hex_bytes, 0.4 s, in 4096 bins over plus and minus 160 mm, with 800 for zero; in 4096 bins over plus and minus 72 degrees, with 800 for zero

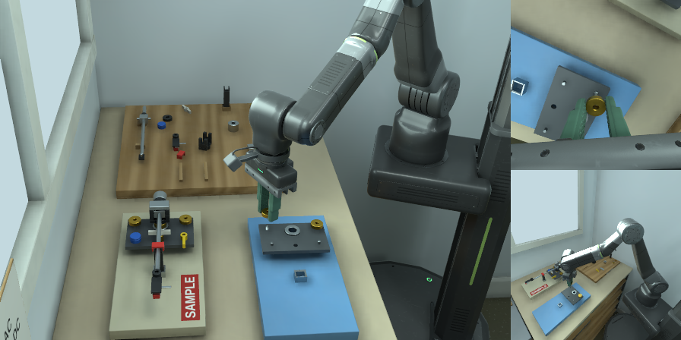R 56 784 1036, 0 100 0, -58 0 81, 24. Base. Camera 888, 2 55 83, 100 -4 0

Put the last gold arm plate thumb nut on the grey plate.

7F880A864800800800FF9800800800
